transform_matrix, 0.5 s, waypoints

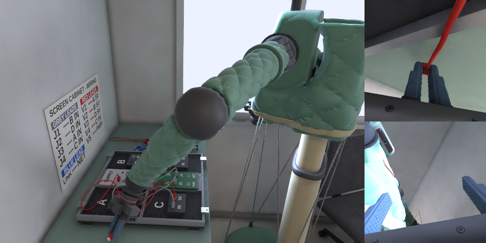R 245 -188 1178, 20 47 86, 98 -15 -14, 110. L 445 775 898, 13 57 -81, -97 23 0, 11. Base. Camera -108 1272 1664, 44 -80 -41, -88 -48 1
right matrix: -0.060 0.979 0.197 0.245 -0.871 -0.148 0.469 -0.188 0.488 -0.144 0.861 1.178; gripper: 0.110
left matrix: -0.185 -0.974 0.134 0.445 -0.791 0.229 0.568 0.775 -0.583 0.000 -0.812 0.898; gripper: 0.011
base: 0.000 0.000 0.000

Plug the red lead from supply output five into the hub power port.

right matrix: -0.060 0.978 0.197 0.244 -0.871 -0.148 0.468 -0.188 0.487 -0.144 0.861 1.178
left matrix: -0.111 -0.993 0.049 0.425 -0.907 0.121 0.403 0.707 -0.406 0.000 -0.914 0.988; gripper: 0.000
base: 0.000 0.000 -0.001
